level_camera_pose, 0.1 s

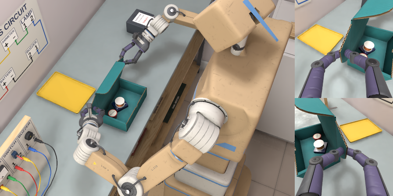R -115 1234 1076, -71 50 -51, -58 0 81, 0, tips 0 -7 144, 0 9 145. L -232 1236 817, -8 50 86, 100 0 9, 0, tips 0 8 144, 0 -7 145. Base. Camera 1383, 0 82 58, 100 0 0
R471809519429550449442500581000t500500500i500500500 L442809454492550586600500509000t500500500i500500500 B500500500

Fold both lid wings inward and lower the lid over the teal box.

R473809517425550456450500586000t500512494i500482490 L444809454483550585598500519000t500488494i500518490
